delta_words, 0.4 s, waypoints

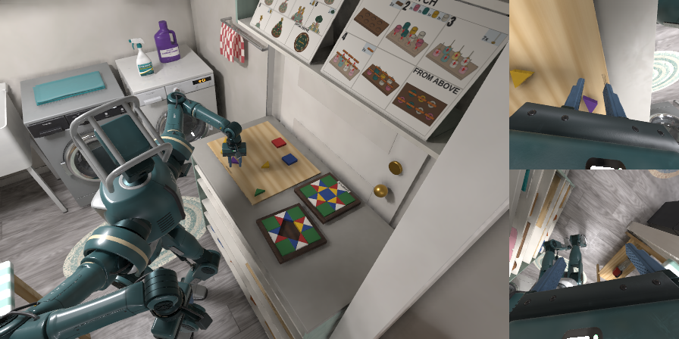R -178 785 240, 0 100 0, -19 0 -98, 110. L -93 1033 1044, 0 100 -1, -100 0 -5, 36. Base. Camera 1099, 0 72 70, 100 0 0

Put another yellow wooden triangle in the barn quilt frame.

R right 0 L left 57 down 7 away 112 ccw 21 B500500500
